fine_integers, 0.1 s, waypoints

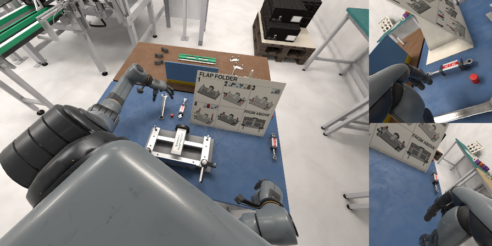R 322 -143 128, 0 -1 -100, 100 -8 0, 12, tips 17 27 124, 25 66 125, 6 44 74, -13 40 67. L 516 498 74, 1 -3 -100, -77 64 -3, 94, tips 17 9 123, 28 -100 124, 6 -103 125, -13 -40 66. Base. Head 36 58. Camera 106 41 745, 43 31 -85, 59 -81 0
32164,-14277,12811,23020,21271,-55,1183,1682,2674,12350,2525,6620,12512,560,4394,7445,-1311,4029,6656,51578,49795,7359,-13258,28466,-447,9426,1666,929,12299,2849,-10031,12448,560,-10262,12491,-1309,-4004,6649,0,0,0,6263,10124

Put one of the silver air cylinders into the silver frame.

32134,-14321,12812,23162,21139,-43,1175,1694,2683,12352,2530,6629,12448,560,4378,7394,-1328,3989,6602,51940,47589,7359,-11800,28613,-148,5703,1677,-1074,12406,2653,-7981,12508,560,-8337,12489,-1332,-4006,6545,2,5,1,6151,10135
